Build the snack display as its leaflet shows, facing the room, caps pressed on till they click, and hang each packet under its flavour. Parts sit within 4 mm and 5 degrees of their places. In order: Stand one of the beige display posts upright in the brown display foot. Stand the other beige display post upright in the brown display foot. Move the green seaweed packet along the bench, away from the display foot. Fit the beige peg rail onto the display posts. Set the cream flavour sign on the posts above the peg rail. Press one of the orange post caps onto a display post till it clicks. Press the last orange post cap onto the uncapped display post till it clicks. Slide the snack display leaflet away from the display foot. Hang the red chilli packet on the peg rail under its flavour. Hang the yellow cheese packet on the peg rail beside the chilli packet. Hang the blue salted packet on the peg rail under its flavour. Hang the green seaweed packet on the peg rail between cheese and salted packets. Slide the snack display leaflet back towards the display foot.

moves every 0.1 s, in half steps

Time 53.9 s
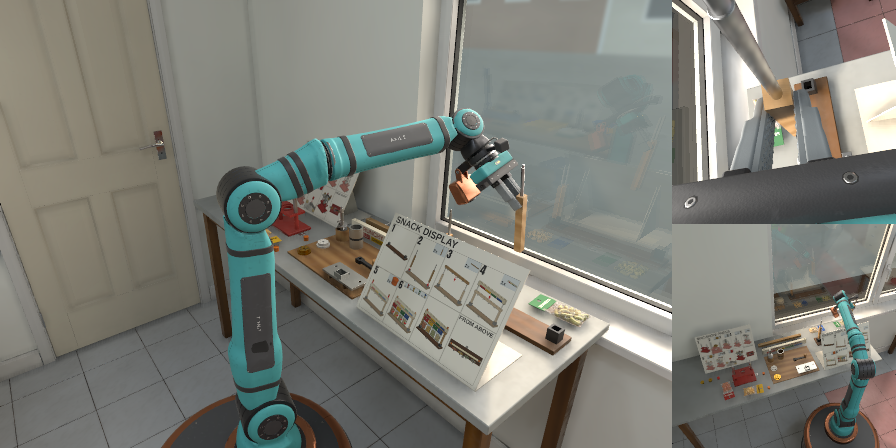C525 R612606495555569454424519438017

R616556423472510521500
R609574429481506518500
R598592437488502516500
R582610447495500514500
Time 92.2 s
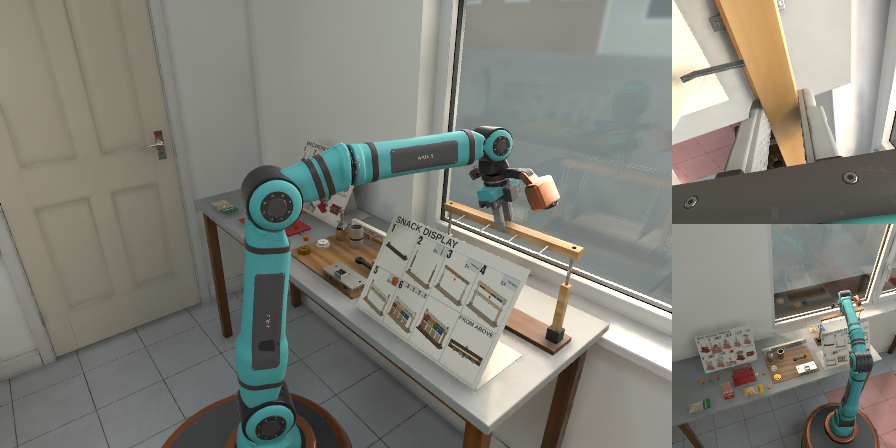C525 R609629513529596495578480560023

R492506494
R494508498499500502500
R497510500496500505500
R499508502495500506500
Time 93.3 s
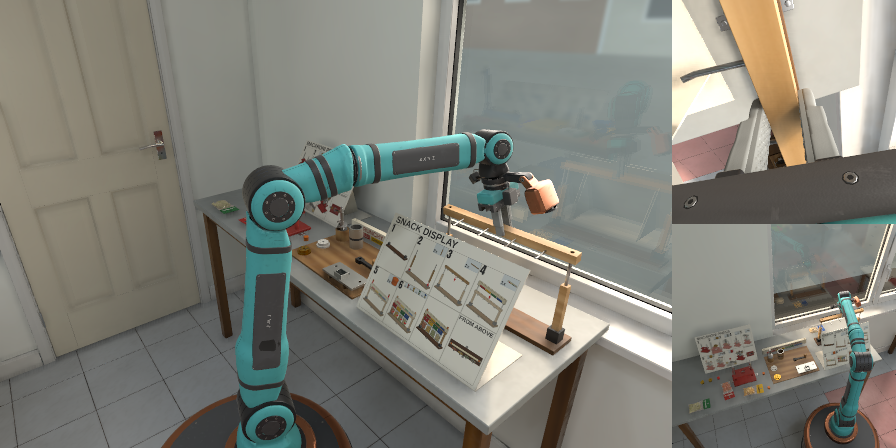C525 R608632513526596493578483560023

R500498500498500503500
R500500500495500506500
R500500503493500510500
R500502503493500510500
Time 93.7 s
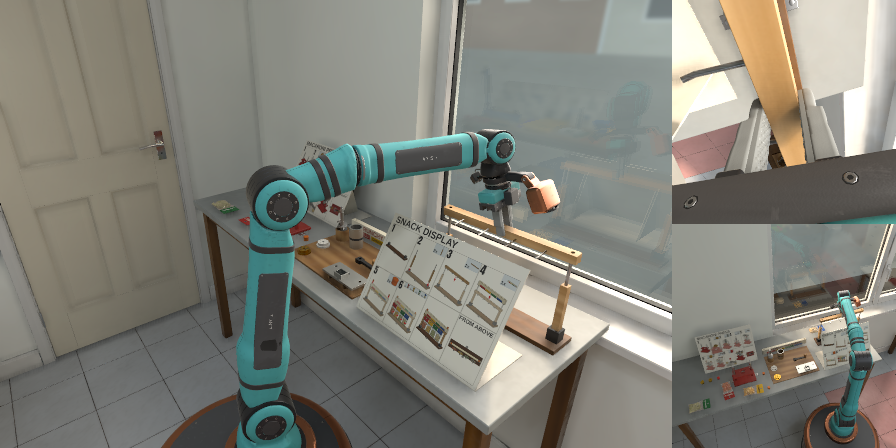C525 R609632513522597491579487560023

R500502503493500510500
R500500500493500510500
R500500500493500510500
R500500500493500510500
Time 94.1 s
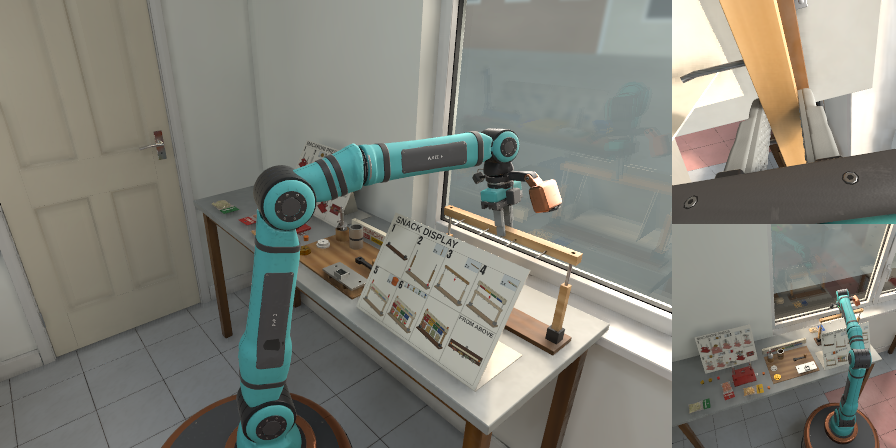C525 R609633513517598487579494561023

R500506503493500510500
R500514503493500510500
R499536502
R498558499
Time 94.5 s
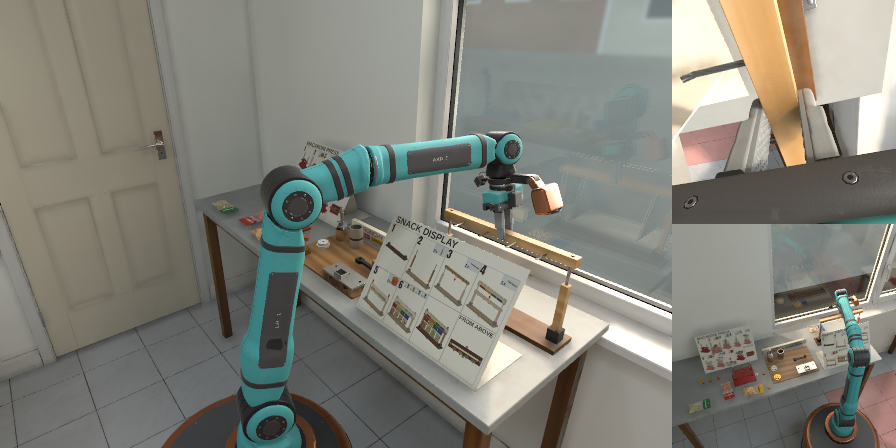C525 R609636514513598484579500561023

R498570499
R498568499
R498554499
R498538499
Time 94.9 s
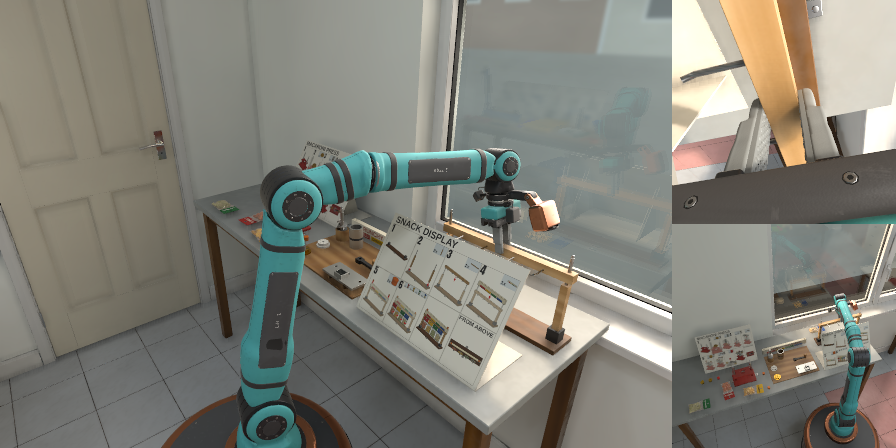C525 R609647514513598483579500561023

R497520500
R497508500
hold
hold
hold
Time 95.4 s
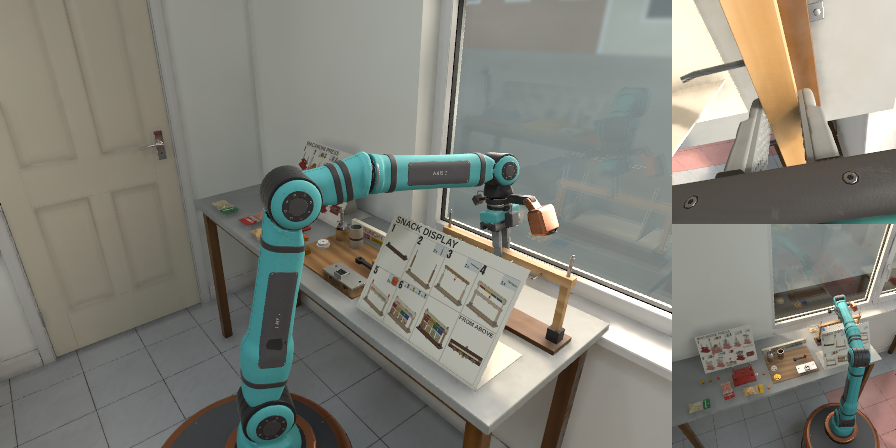C525 R609649514513598484579500561023

R498500499500500500525
hold
hold
hold
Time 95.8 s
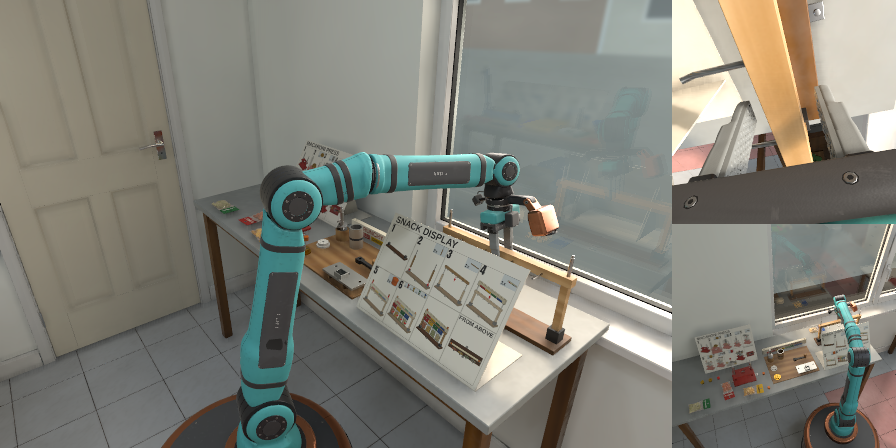C525 R609649514513598484579500561048

R497484500
R496460502
R488434499502500494500
R476414492504500485500
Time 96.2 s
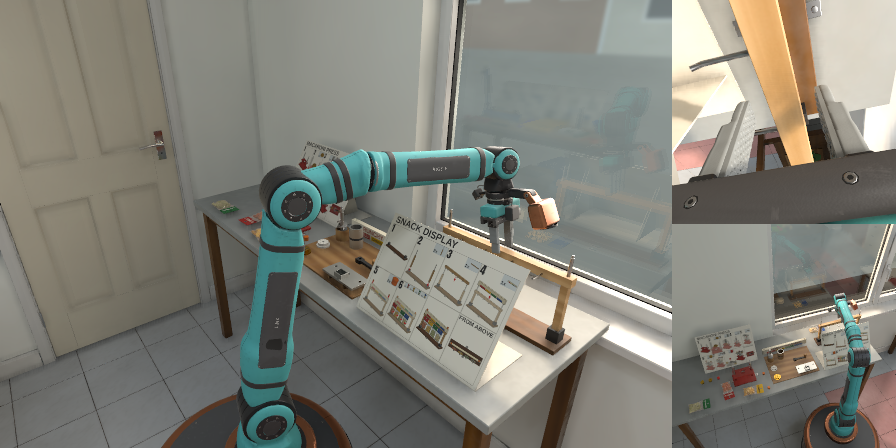C525 R609643514514598484579499561048

R452412483507500475500
R422420480510500465500
R410438479510500465500
R413456478509500472500
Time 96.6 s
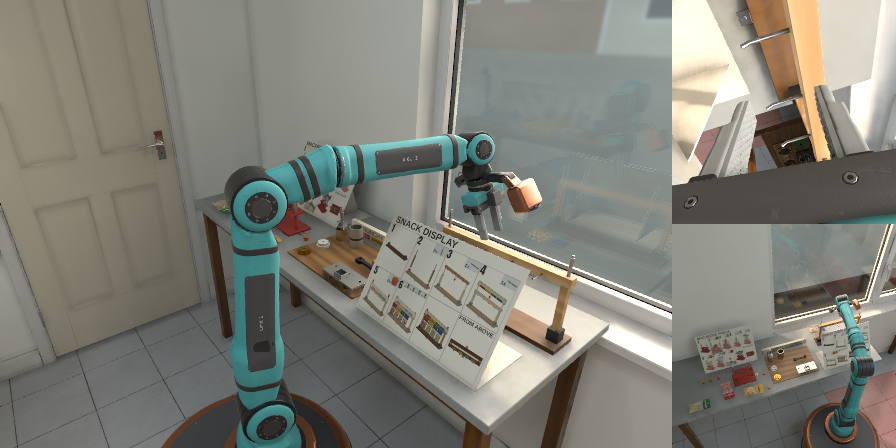C525 R597631511530595488578483560048

R436474481506500482500
R463488486
hold
R492496497
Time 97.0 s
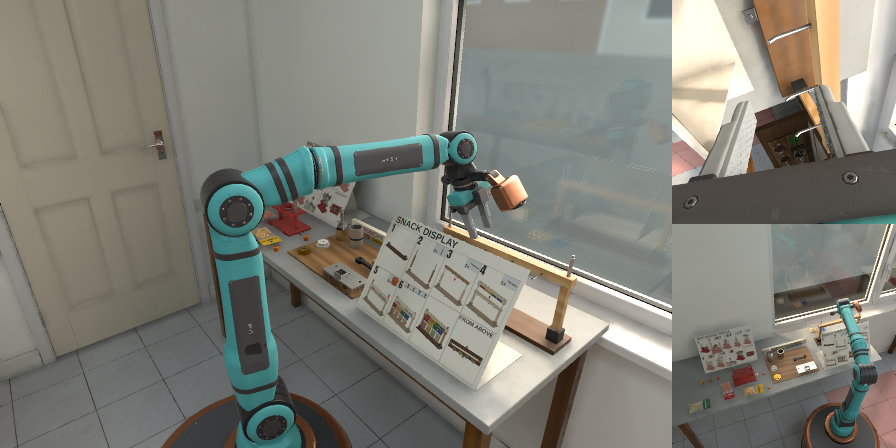C525 R591629509536593490577477560048

hold
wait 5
R497496498 B499502500
B497510500
B493520500
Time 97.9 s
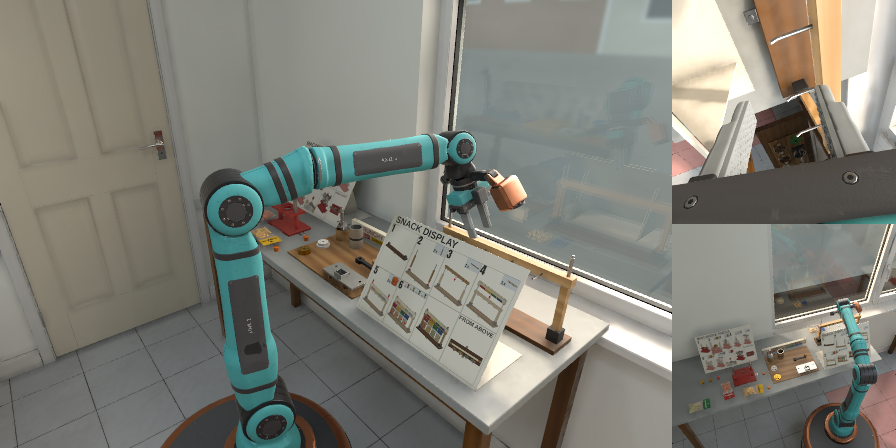C525 R591629510535593490577477560048

B489531500
B485541499
R498498503 B483550499
B481556500
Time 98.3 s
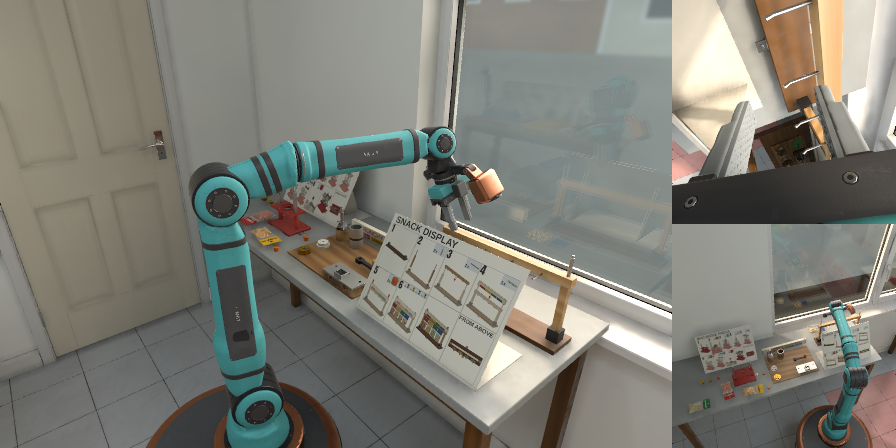C525 R580629523535593490577477560048

B479561500
B478564499
B477565499
B478563500
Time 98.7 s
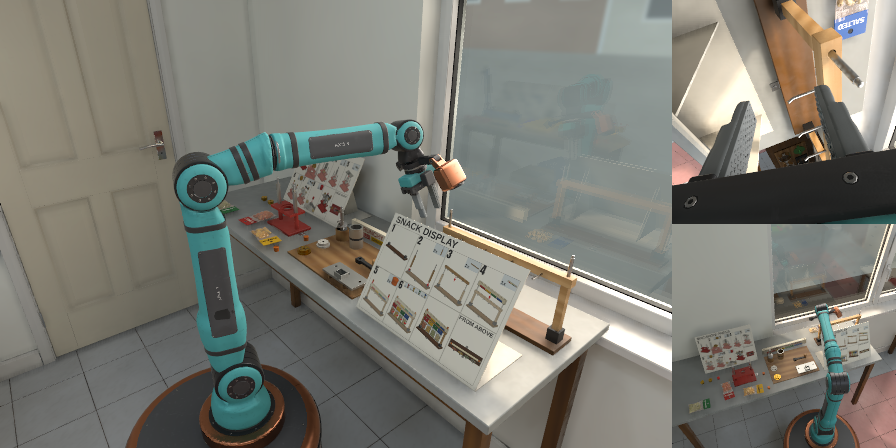C525 R563629545535593490577477560048

B479560500
B480556500
B482549500
B486541500
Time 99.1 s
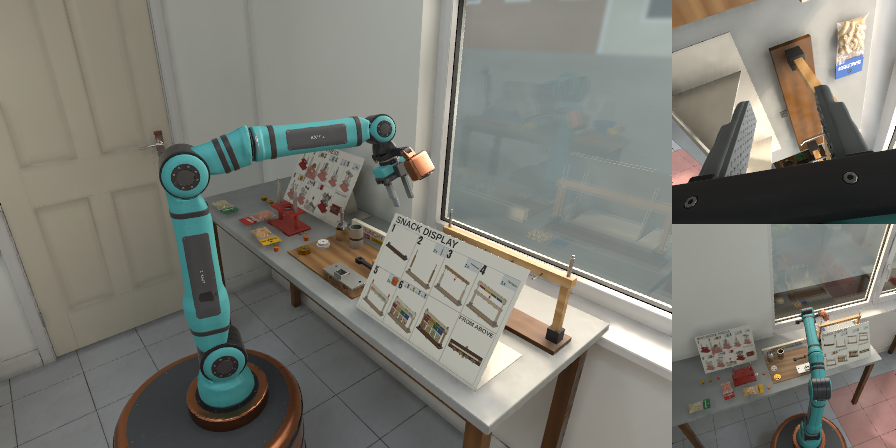C525 R547629566536593490577477560048

B490531499
B493521499
B496510500
hold
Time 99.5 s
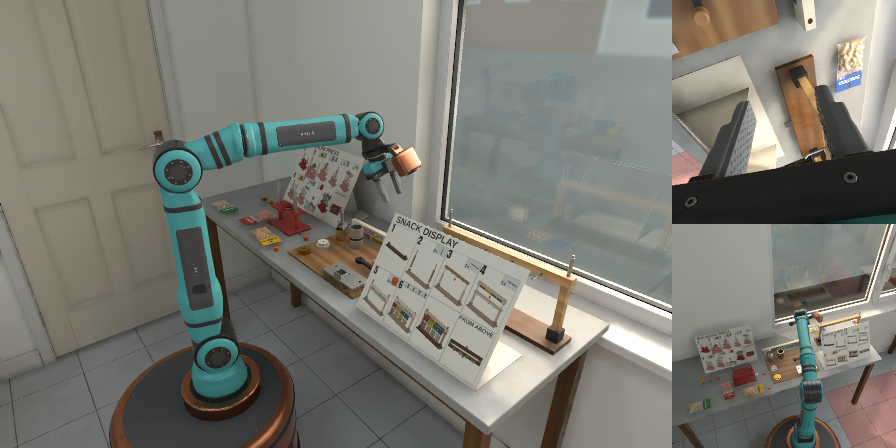C525 R541629573536593490577477560048

hold
hold
hold
R500516526502500501500
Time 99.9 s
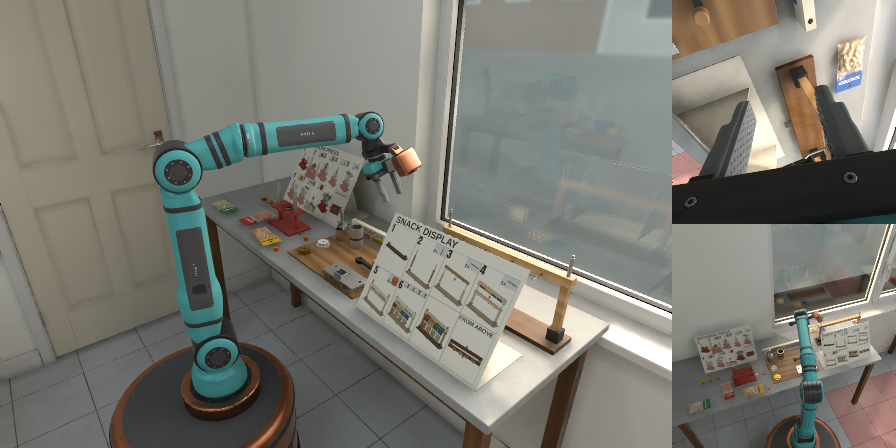C525 R541629573535593490577477560048

R504536556502500504500
R508562587505498509500
R512578605507498513500
R510588614513496520500
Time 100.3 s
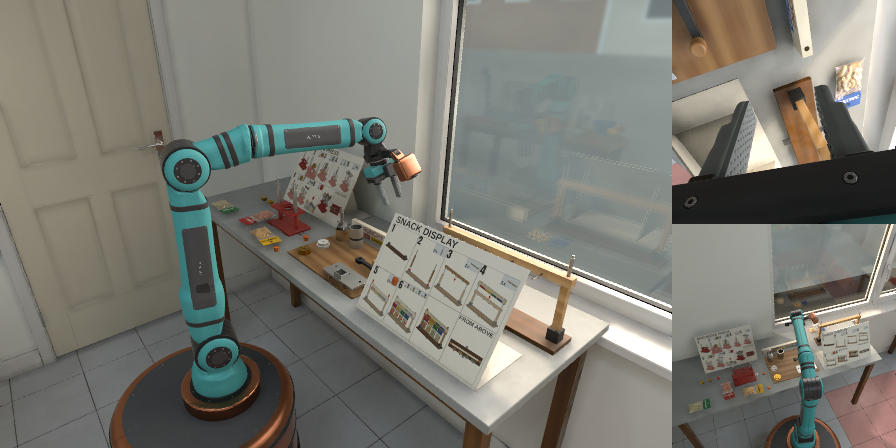C525 R543637584532594492577479560048

R507592619513496525500
R500594621512496534500
R494594619510496540500
R490602608507496540500
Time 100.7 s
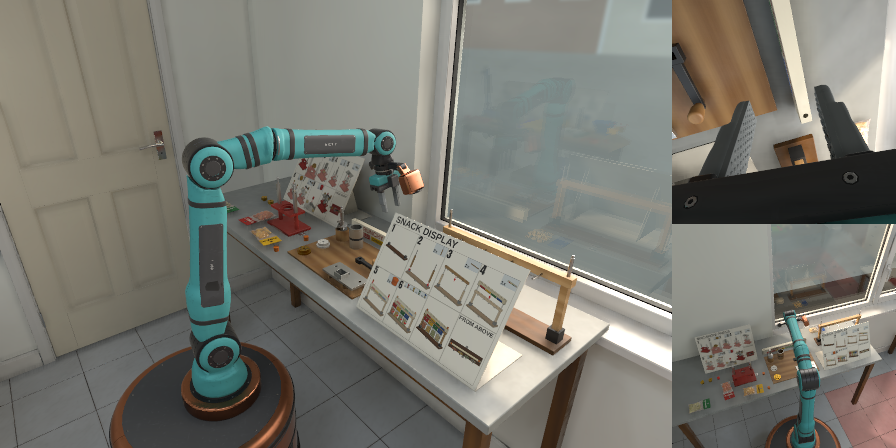C525 R544652603516599498579488560048

R491606591503498535500
R491608561502498524500
R494604534
R496590512
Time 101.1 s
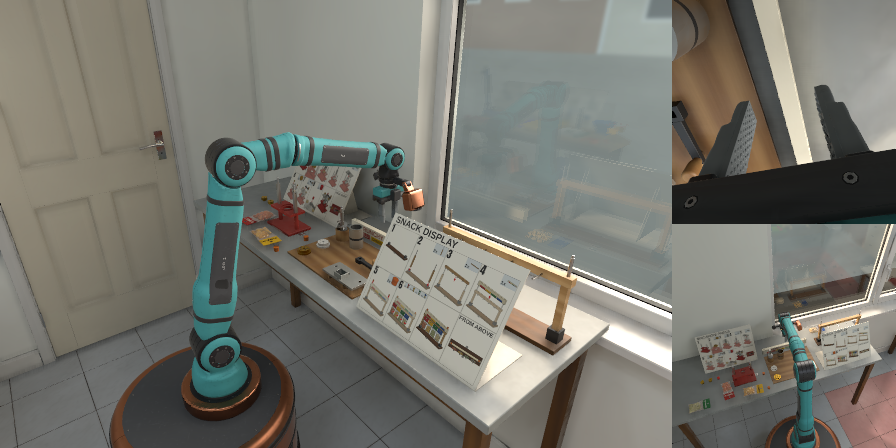C525 R543669615501600499579500561048

R497570500502500501500
R498544499
hold
hold
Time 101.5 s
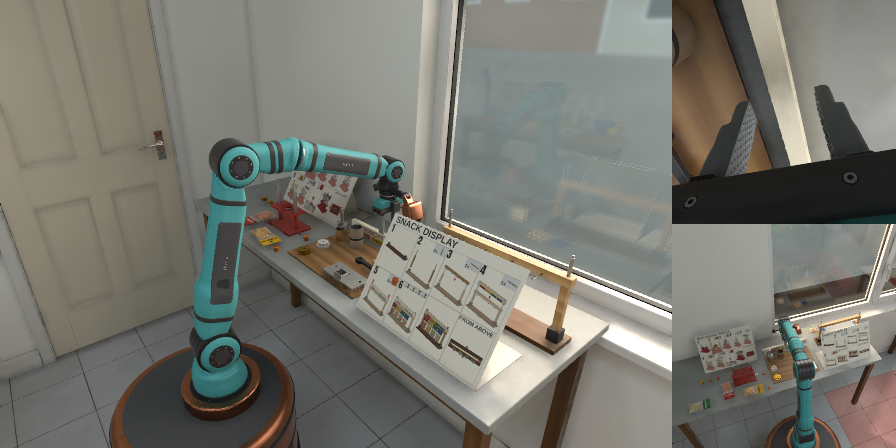C525 R542679615500600500579500561048

hold
hold
R497512498
R495526496
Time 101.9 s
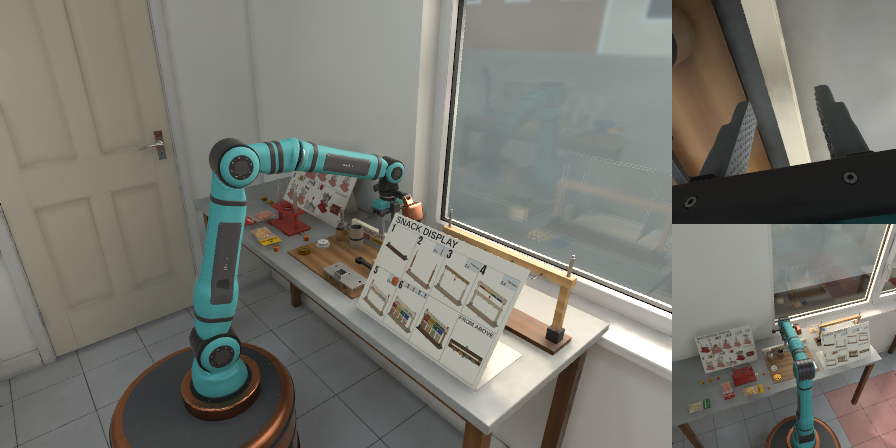C525 R542680615500600500579500561048

R495538496
R497542498
R497538498
R498532499
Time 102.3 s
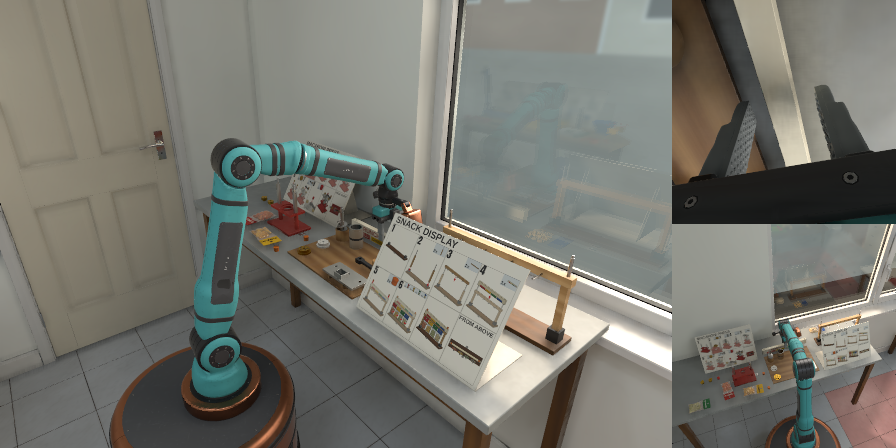C525 R542686615500600500579500561048

R497520498
R498510499
hold
hold
hold
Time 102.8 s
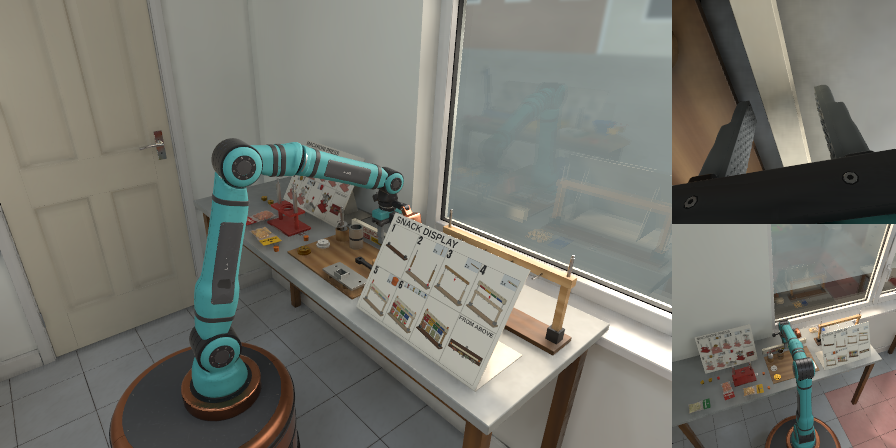C525 R542689615500600500579500561048

R498496499502500501460
R498496499502500501460
R498496499500500500460
hold
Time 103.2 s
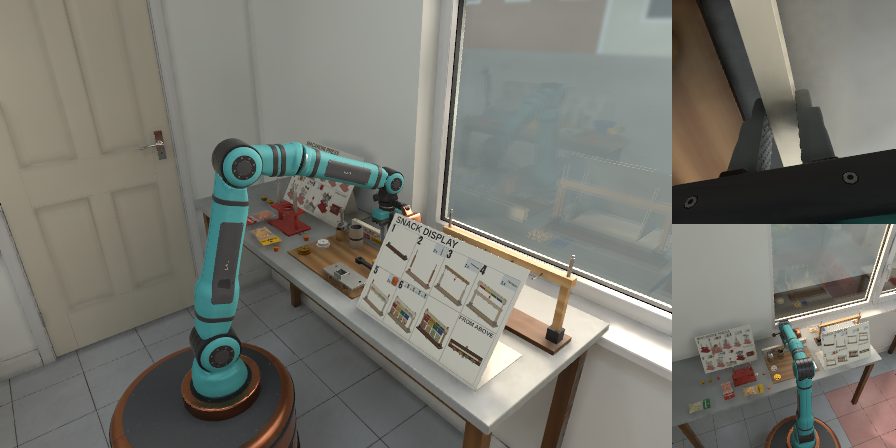C525 R542689615500600500579500561019

R498498499
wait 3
R500494497501500498500
R501470498
R505440496502500497500
R516402489506502492500
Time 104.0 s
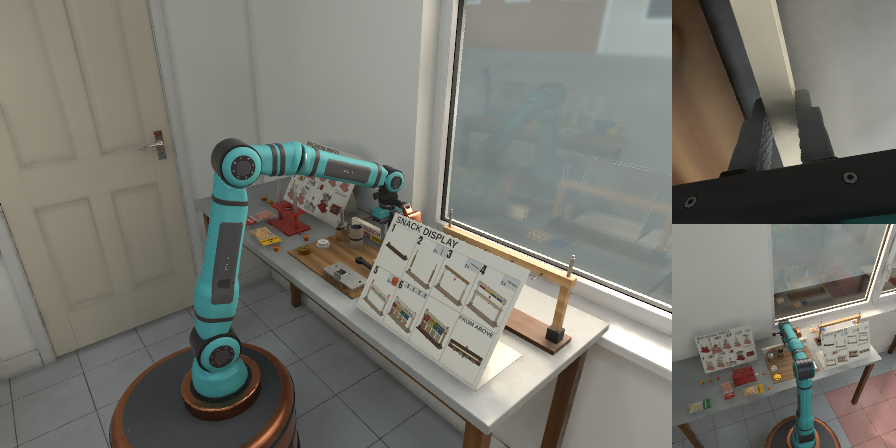C525 R542686615500600501579499561019

R526376482511502486500
R539360472514502478500
R548356466517500471500
R553356457518500466500
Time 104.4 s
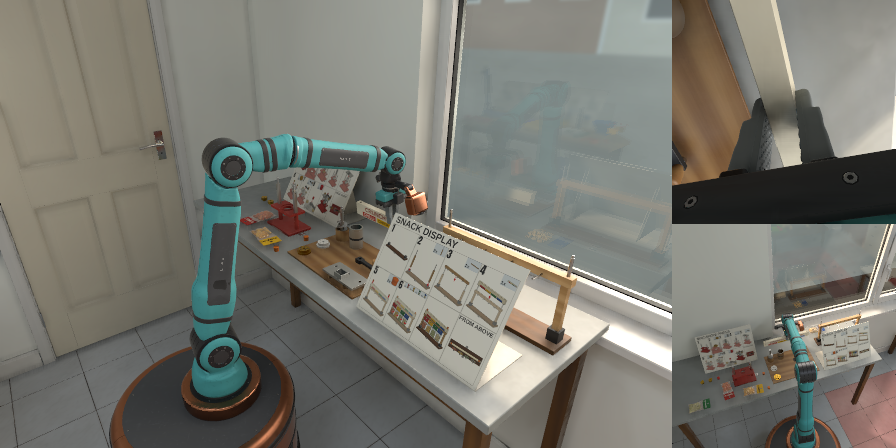C525 R548666612510599507579488560019

R556360450519500462500
R556364440519502459500
R558366431518502456500
R558372421517502455500
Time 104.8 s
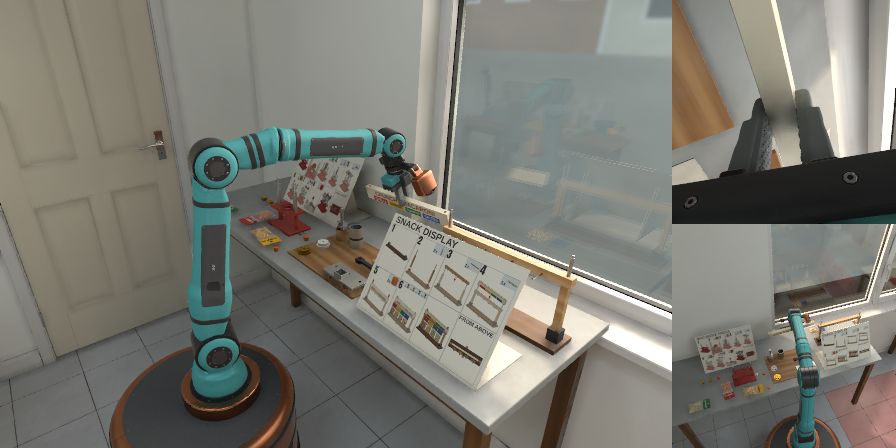C525 R557644603530594517574465557019

R557378410514502455500
R555388398510502457500
R551396387507502459500
R549408377502502466500
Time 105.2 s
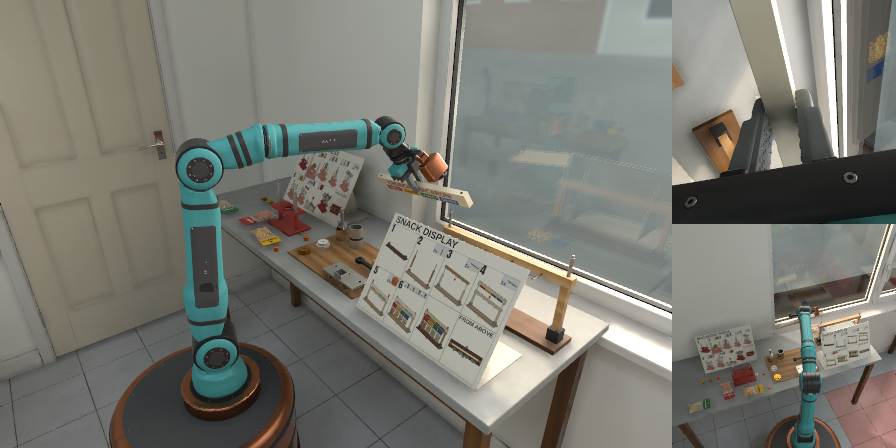C525 R566627588551583523564446554019

R544420370498502472500
R540434363494504479500
R538446356492504488500
R534458352489504498500
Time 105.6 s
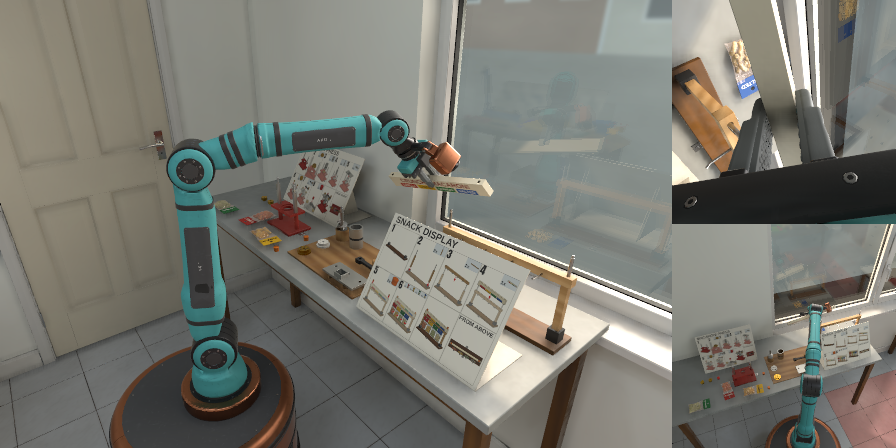C525 R573615568561576521557439554019

R531470348486504506500
R530480347486504514500
R526486345486502523500
R527492347488502530500
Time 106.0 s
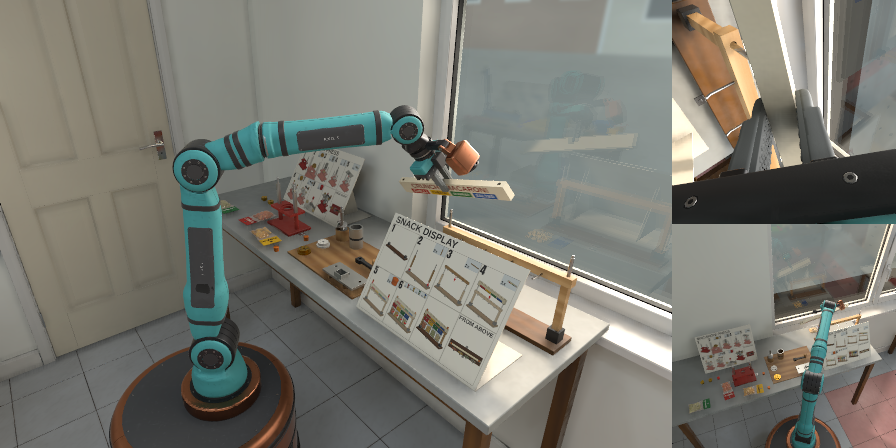C525 R578611544557581515562446557019

R527498348490502537500
R532504350493500543500
R536508353497500546500
R546514360499498547500
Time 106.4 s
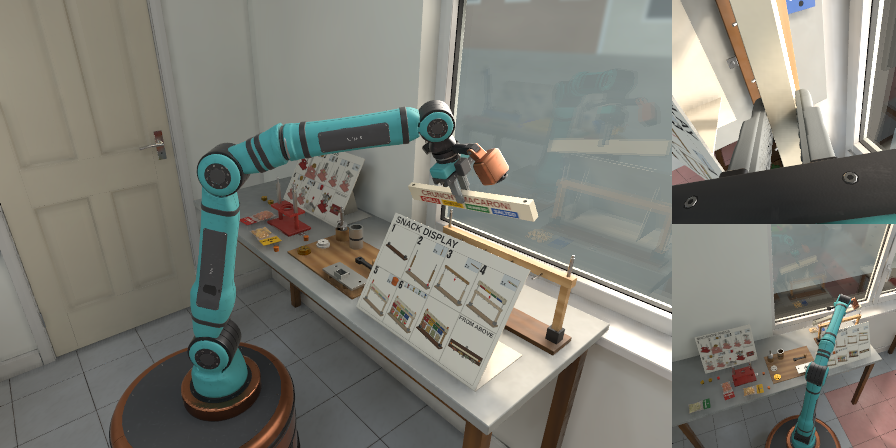C525 R583611520539591512571462559019

R554518376501500545500
R558522413502498535500
R556522452501498524500
R539516482
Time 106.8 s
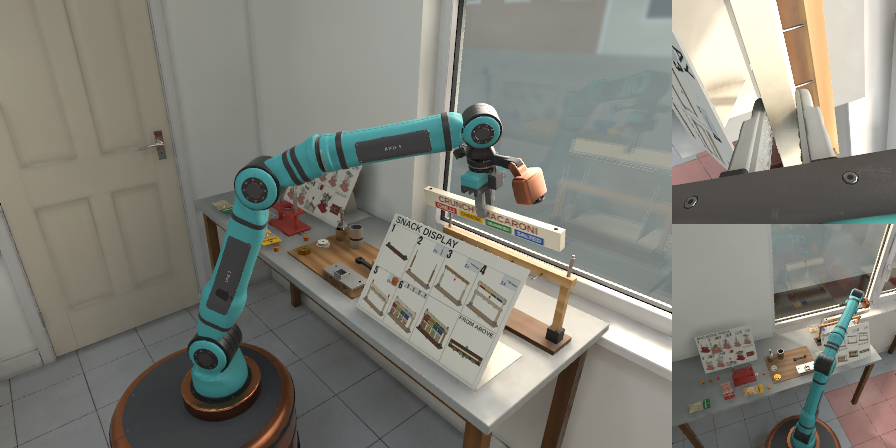C525 R592615504519597513577477559019

hold
hold
hold
hold
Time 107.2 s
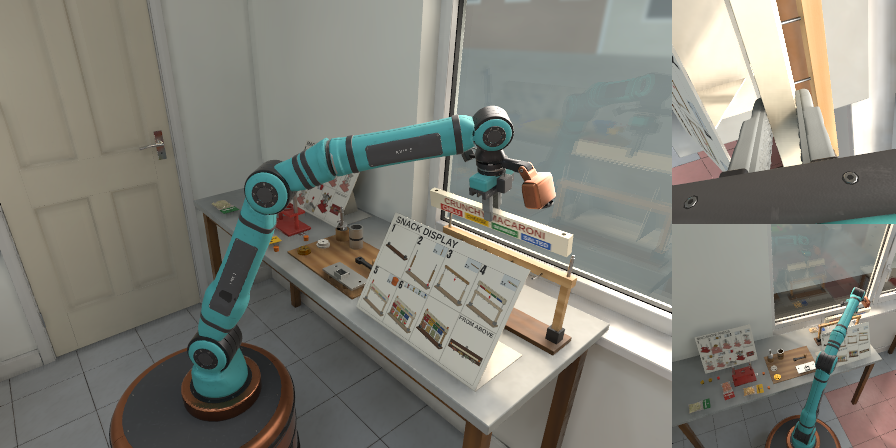C525 R595616503517598513577479560019

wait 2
R498496503
hold
R499496504
R498496503
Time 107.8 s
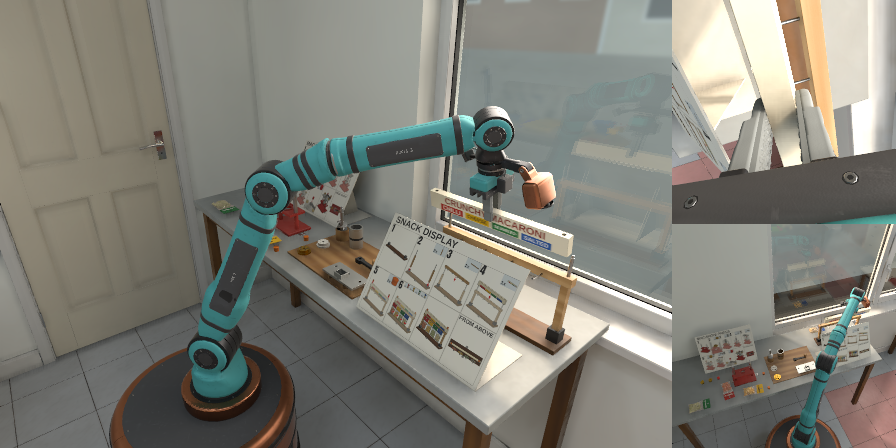C525 R595616504517598513577479560019

hold
hold
R518500519
R540506536
R564516552
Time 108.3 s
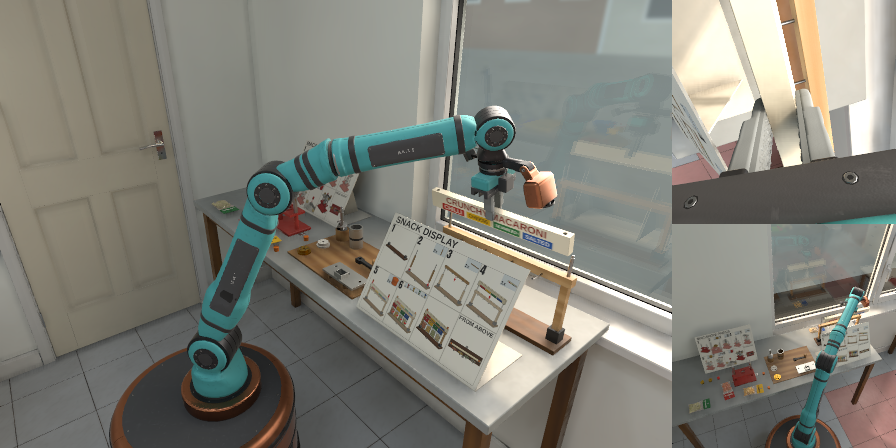C525 R598616506517598513577479560019

R568522555
R553526543
R531528529
R512522514500502500500
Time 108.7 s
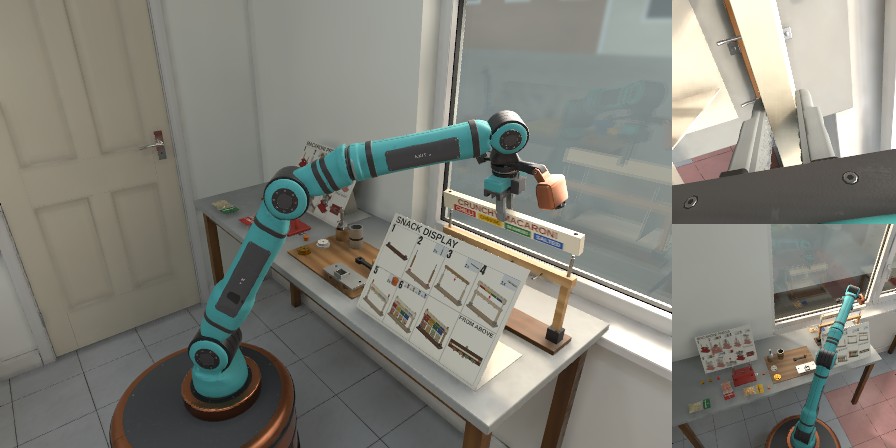C525 R607621513516598513577479560019

R502512507
R499508504
R499506502
R496506499
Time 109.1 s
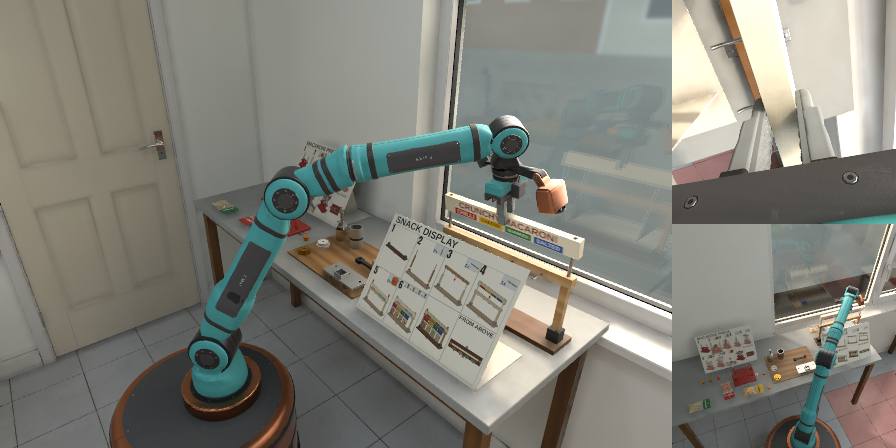C525 R608624514516598513578479559019

R492504497
R490504497
R491506498
R494508501498500503500
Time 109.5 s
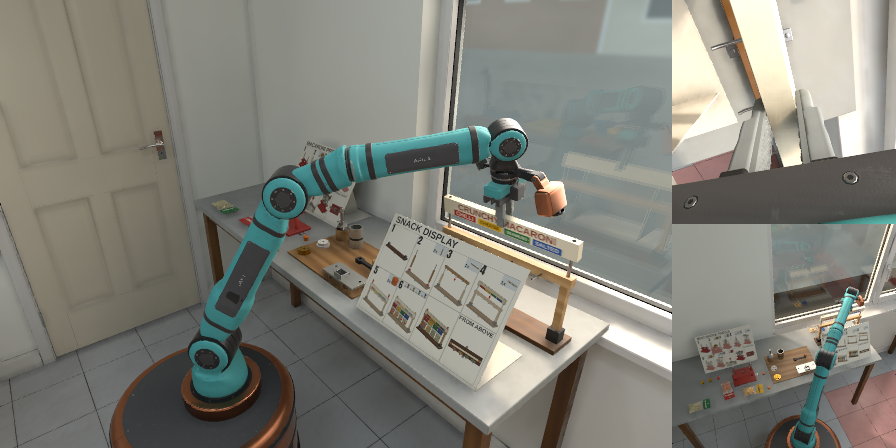C525 R607625513516598513578479559019

R499508502495500506500
R500506503495500506500
hold
hold
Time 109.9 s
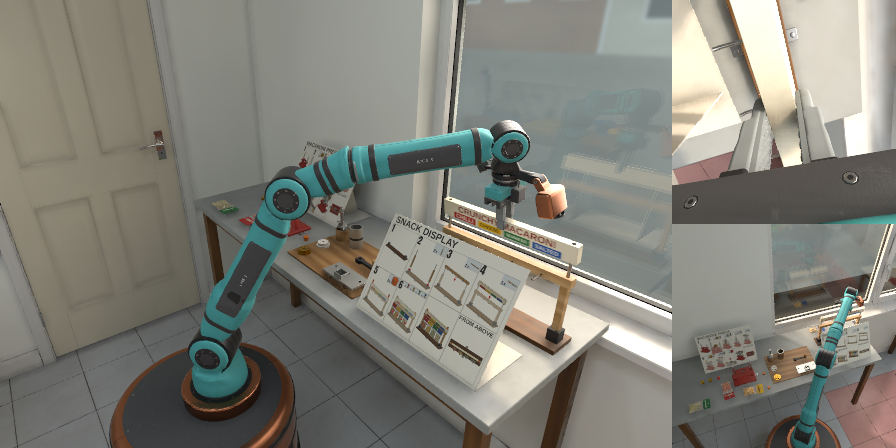C525 R607627513513599511578483560019

hold
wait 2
R499496502498500503500
R500498503495500506500
R501500506493500510500
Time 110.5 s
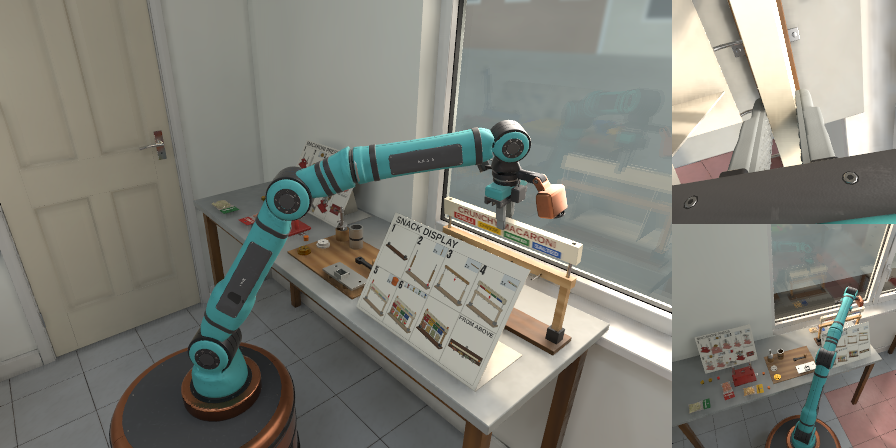C525 R607627513512599510579485560019

R502500504493500510500
R502500504493500510500
R502500504491500508500
R501498506491500508500
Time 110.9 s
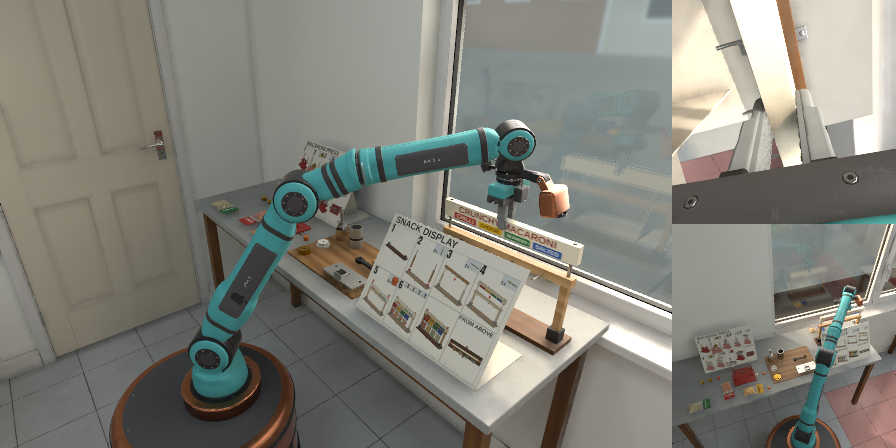C525 R608628514507600505579491560019

R501500506491500508500
R501506506493500510500
R502514504493500510500
R499532504
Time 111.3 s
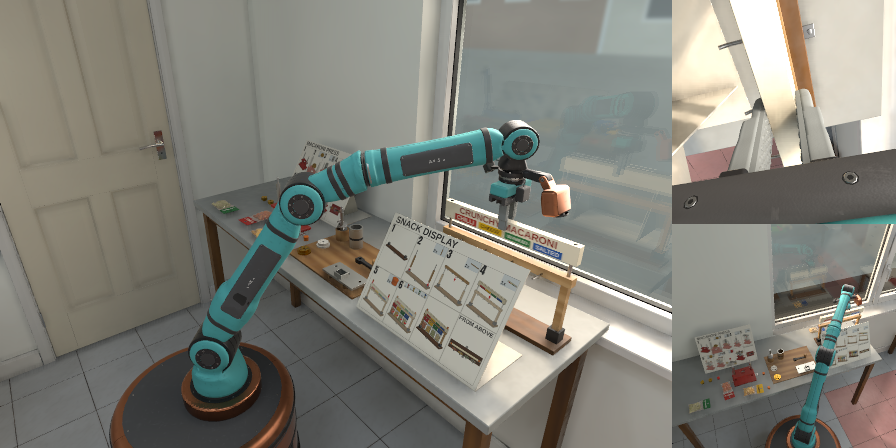C525 R609629514502600501580498561019

R499550502
R497550500
R497538500
R496520502
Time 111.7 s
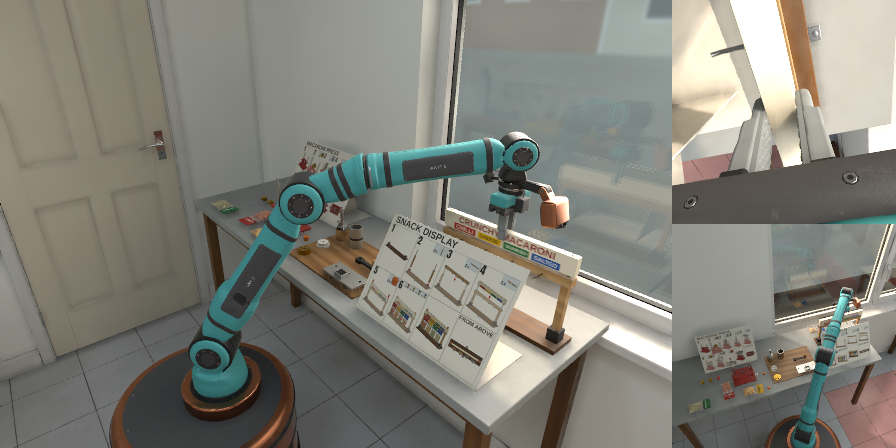C525 R609637514500600500580500561019

hold
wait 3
R497496500
hold
hold
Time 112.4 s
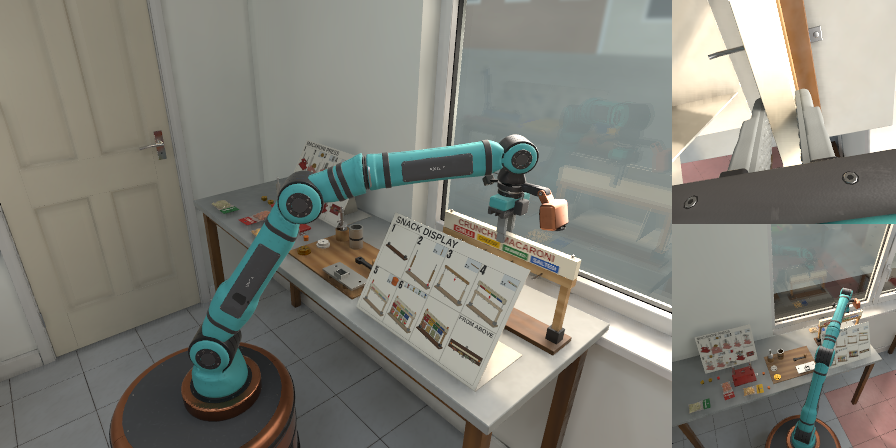C525 R609638514500600500580500561019

hold
R496498502500500500529
hold
hold
R499496502
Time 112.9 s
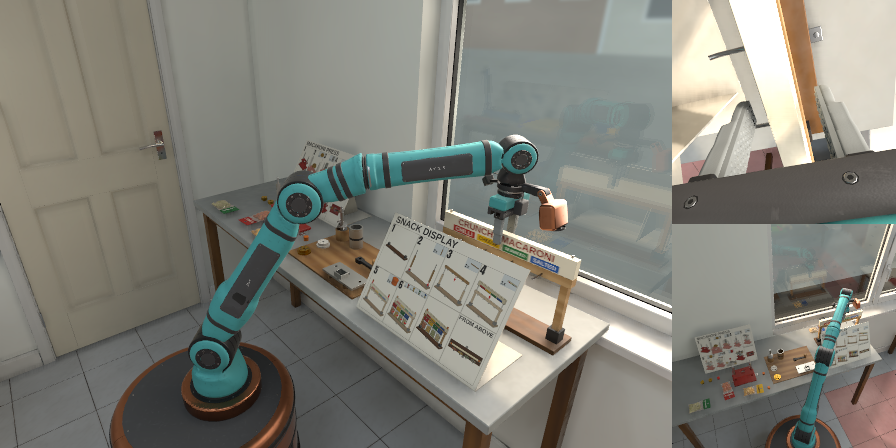C525 R609638514500600500580500561048

R499494502
R499476502
R496454502
R478436516501494496500
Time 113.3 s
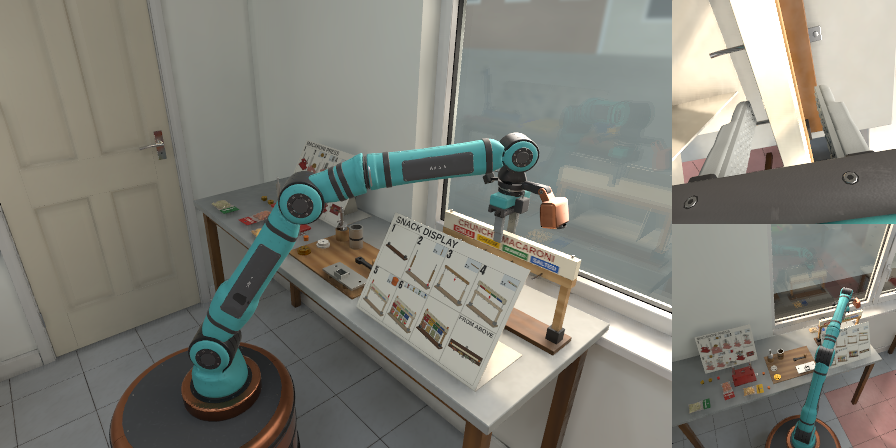C525 R609635515500600500580500561048

R451434535499486492500
R422440556499476484500
R401452572498468480500
R390468582497460476500
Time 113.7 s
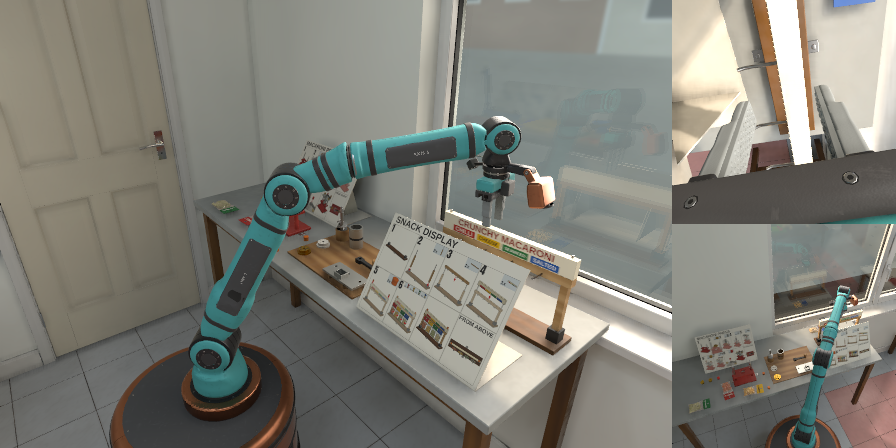C525 R600626521506600500573495569048

R385480587496458475500
R384488590498456474500
R384494591497456474500
R384502592497454475500
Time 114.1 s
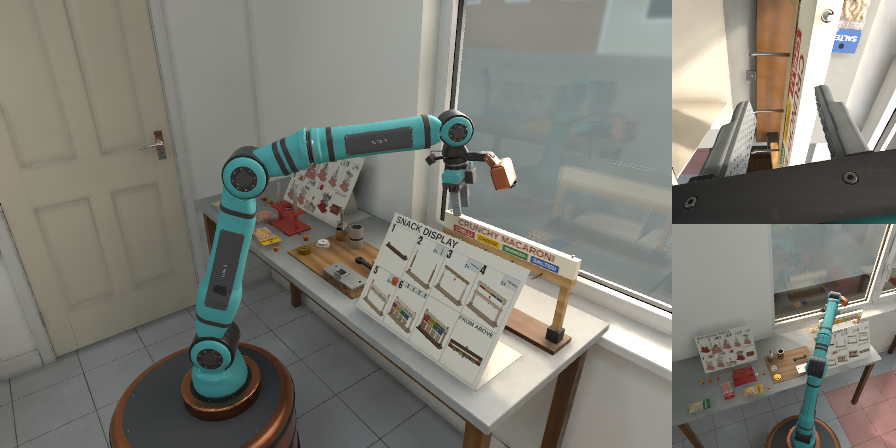C525 R582624535520598501553488584048

R384506593497454476500
R384512593497454479500
R384516593498456481500
R385522593497456482500
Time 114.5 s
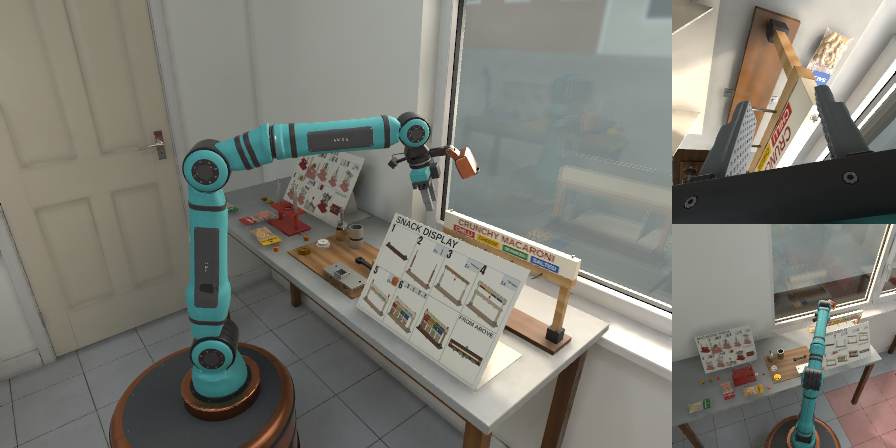C525 R564626550531595505529485595048

R386524593497456484500
R386528593498456484500
R386532592498456486500
R385536592499458488500
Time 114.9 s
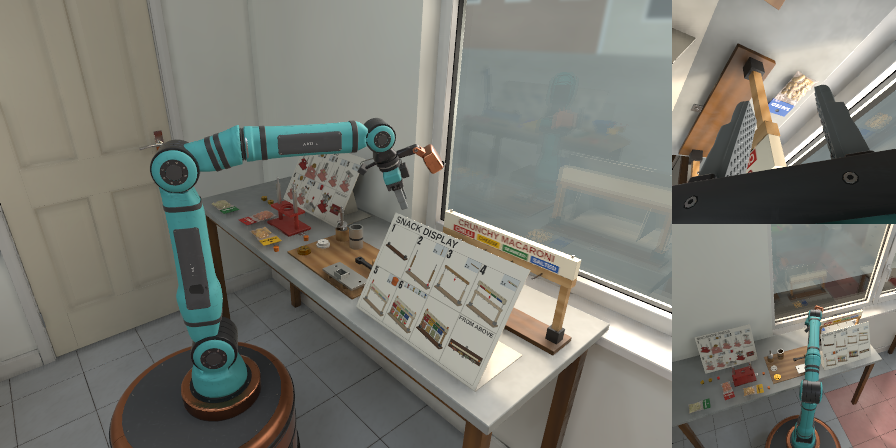C525 R547631564537592512504486599048

R386538593498458490500
R386542592498458492500
R386544591498458494500
R387546589499460496500
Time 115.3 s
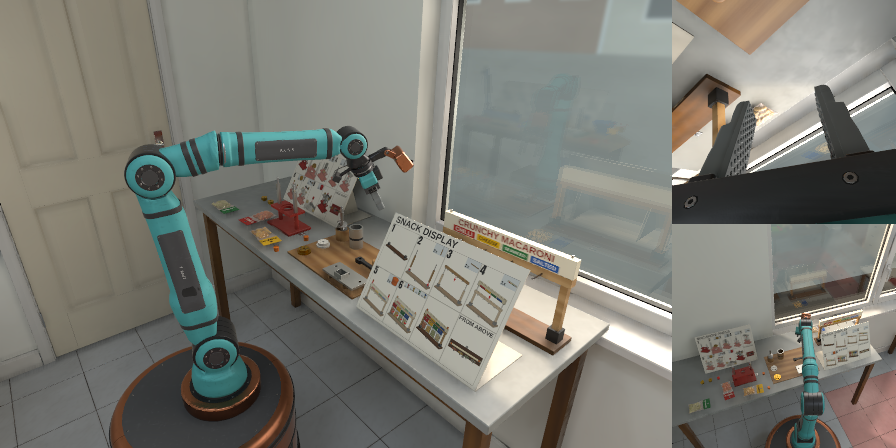C525 R529637579539590519481488597048

R386546589496462497500
R386548588497462497500
R386548590496462499500
R386550588498462499500
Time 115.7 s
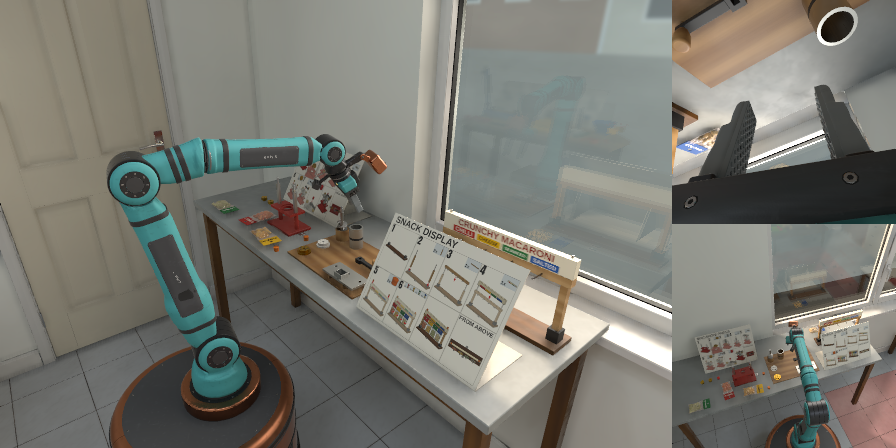C525 R511645593536590524460492591048

R386552588497462501500
R386552586497464501500
R386554585497464501500
R385554586496464500500
